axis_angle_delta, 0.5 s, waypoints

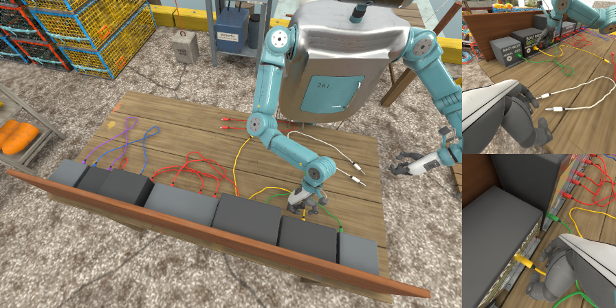R 589 -114 890, 43 46 -78, -13 -82 -56, 15, tips 17 26 107, 17 68 108, 7 44 70. L 377 248 932, -57 -31 -76, -73 62 29, 14, tips 17 -26 106, 17 -68 108, 7 -43 74. Base. Camera 804 -361 1672, -51 -5 -86, -5 100 -3

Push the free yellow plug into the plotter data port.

right position: -6.6 -7.7 4.7; rotation: 0.05 -0.35 0.93 27.5; gripper: 1.5; thumb: 0.0 0.0 0.0; index: 0.0 0.0 0.0; middle: 0.0 0.0 0.4
left position: -4.2 -2.0 -3.0; rotation: -0.14 -0.24 -0.96 43.8; gripper: 1.5; thumb: 0.0 0.0 0.0; middle: 0.0 0.0 0.0
base: 0.0 -0.1 0.0
